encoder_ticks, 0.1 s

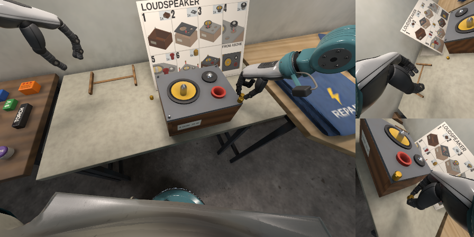R joints 110 63 -97 116 88 -50 5, 521 -200 84, 0 0 -100, 64 76 0, 4, tips 15 32 125, 16 58 126, 7 44 64. L joints 101 79 -59 122 89 -79 24, 485 319 214, 0 0 -100, -94 34 0, 35, tips 15 -22 125, 21 -72 125, 4 -72 125. Torso joints 169. Base. Camera 198 5 425, 51 4 -86, 8 -100 0
3297,2761,945,3372,3045,1482,2103,4,15,32,125,16,58,126,7,44,64,3192,2948,1380,3437,3063,1148,2321,35,15,-22,125,21,-72,125,4,-72,125,169,0,0,2048

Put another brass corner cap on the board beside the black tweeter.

3335,2698,982,3314,3096,1427,2106,0,16,41,123,18,49,123,7,44,64,3191,2948,1380,3437,3062,1149,2321,35,15,-21,125,21,-72,125,4,-72,125,169,0,0,2048
